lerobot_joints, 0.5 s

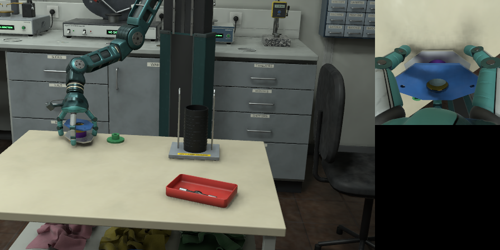R joints 18 27 50 37 -54 114, 550 -94 22, 0 0 -100, -85 -53 0, 120, tips 0 -69 152, 59 34 153, -59 34 153. Torso joints 713. Base. Camera 1868 1031 602, -85 -44 -30, -46 89 3
{"j1.pos": 17.8, "j2.pos": 26.7, "j3.pos": 49.9, "j4.pos": 37.1, "j5.pos": -54.4, "j6.pos": 114.4, "grip.pos": 81, "thumb_x.pos": 0.0, "thumb_y.pos": -68.7, "thumb_z.pos": 152.4, "index_x.pos": 59.0, "index_y.pos": 34.1, "index_z.pos": 152.7, "middle_x.pos": -59.2, "middle_y.pos": 34.2, "middle_z.pos": 153.0, "t1.pos": 713.1, "forward.pos": 0.0, "left.pos": 0.0, "turn_left.pos": 0.0}

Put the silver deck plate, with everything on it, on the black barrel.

{"j1.pos": 17.8, "j2.pos": 27.0, "j3.pos": 48.9, "j4.pos": 37.4, "j5.pos": -53.7, "j6.pos": 113.7, "grip.pos": 74, "thumb_x.pos": 0.0, "thumb_y.pos": -60.7, "thumb_z.pos": 152.4, "index_x.pos": 55.0, "index_y.pos": 32.1, "index_z.pos": 152.7, "middle_x.pos": -56.2, "middle_y.pos": 32.2, "middle_z.pos": 153.0, "t1.pos": 713.2, "forward.pos": 0.0, "left.pos": 0.0, "turn_left.pos": 0.0}
